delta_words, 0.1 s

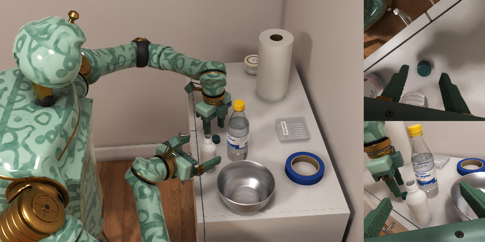R 2 930 904, 69 29 66, 69 -1 -72, 110. L 48 1017 1080, 1 100 -1, 72 0 70, 50. Camera 1870, -4 67 74, 100 5 0

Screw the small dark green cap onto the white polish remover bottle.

R right 0 L right 4 down 19 near 4 ccw 1
